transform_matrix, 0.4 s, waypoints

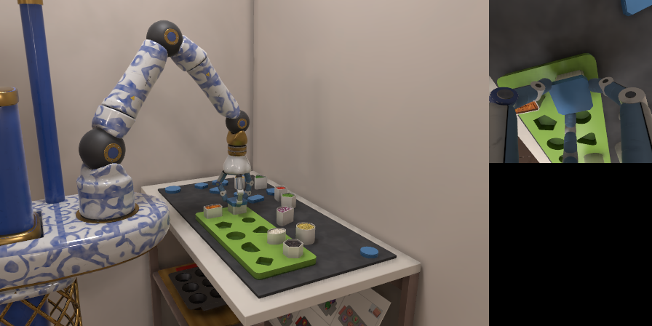R 466 62 70, -2 0 -100, 71 -70 -2, 55, tips 0 -37 146, 31 17 146, -30 17 146. Base. Camera -83 -1091 542, 43 86 -27, 89 -45 0
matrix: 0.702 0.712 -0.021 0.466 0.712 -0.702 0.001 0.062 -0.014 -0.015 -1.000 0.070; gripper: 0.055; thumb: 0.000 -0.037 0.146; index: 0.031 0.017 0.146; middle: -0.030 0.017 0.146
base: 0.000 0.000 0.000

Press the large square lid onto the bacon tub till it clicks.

matrix: 0.701 0.712 -0.019 0.465 0.713 -0.702 0.001 0.063 -0.012 -0.014 -1.000 0.066; gripper: 0.040; thumb: 0.000 -0.018 0.141; index: 0.011 0.003 0.138; middle: -0.011 0.001 0.138
